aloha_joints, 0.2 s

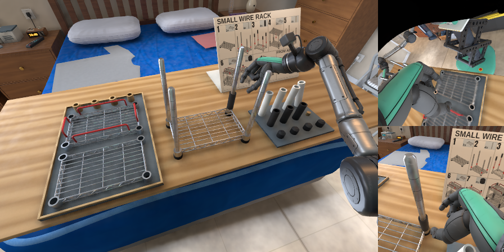R joints 62 15 -15 55 58 -73 -3, 690 -136 323, -13 53 -84, 96 29 3, 26, tips 15 18 125, 15 75 126, 6 44 74, -10 40 66, -21 39 59. L joints 144 78 -121 80 135 -115 -98, 384 434 497, 0 -1 -100, 38 93 0, 28, tips 15 -17 125, 15 -77 125, 6 -44 74, -10 -40 66, -21 -39 59. Torso joints 231. Base. Head 6 39. Camera 146 8 681, 68 8 -73, 10 -100 -1
[2.515, 1.357, -2.109, 1.398, 2.357, -2.010, -1.705, 0.29, 0.015, -0.017, 0.125, 0.015, -0.077, 0.125, 0.006, -0.044, 0.074, -0.010, -0.040, 0.066, -0.021, -0.039, 0.059, 1.089, 0.261, -0.256, 0.963, 1.015, -1.276, -0.047, 0.27, 0.015, 0.018, 0.125, 0.015, 0.075, 0.126, 0.006, 0.044, 0.074, -0.010, 0.040, 0.066, -0.021, 0.039, 0.059, 0.231, 0.000, 0.000, 0.000, 0.099, 0.684]

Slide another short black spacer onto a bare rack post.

[2.515, 1.356, -2.108, 1.400, 2.357, -2.008, -1.703, 0.29, 0.015, -0.017, 0.125, 0.015, -0.077, 0.125, 0.006, -0.044, 0.074, -0.009, -0.040, 0.067, -0.021, -0.039, 0.059, 1.096, 0.323, -0.231, 1.070, 0.994, -1.341, 0.076, 0.28, 0.015, 0.018, 0.125, 0.015, 0.075, 0.126, 0.006, 0.044, 0.074, -0.010, 0.040, 0.066, -0.021, 0.039, 0.059, 0.231, 0.000, 0.000, 0.000, 0.099, 0.683]
